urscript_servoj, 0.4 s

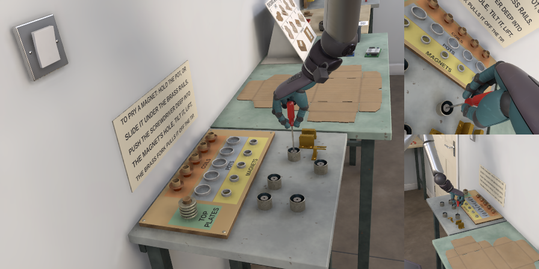R joints -13 56 -40 116 -52 -42 48, 512 -123 97, 1 -9 -100, 100 9 1, 7, tips 16 34 124, 23 55 125, 6 58 125, -10 43 56, -22 42 51. Torso joints 788. Base. Camera 242 772 554, 46 -77 -44, -88 -44 -15
servoj([-0.2273, 0.9714, -0.7019, 2.0224, -0.9037, -0.7258, 0.8462])
rq_move(236)
set_thumb([0.016, 0.034, 0.124])
set_index([0.023, 0.055, 0.125])
set_middle([0.006, 0.058, 0.125])
set_ring([-0.010, 0.043, 0.056])
set_little([-0.022, 0.042, 0.051])
set_torso([0.788])
set_base([0.000, 0.000, 0.0000])

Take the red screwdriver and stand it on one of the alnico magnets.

servoj([-0.2171, 0.9804, -0.6939, 2.0126, -0.9126, -0.7261, 0.8544])
rq_move(189)
set_thumb([0.015, 0.023, 0.124])
set_index([0.023, 0.068, 0.125])
set_middle([0.006, 0.070, 0.125])
set_ring([-0.010, 0.042, 0.058])
set_little([-0.022, 0.042, 0.052])
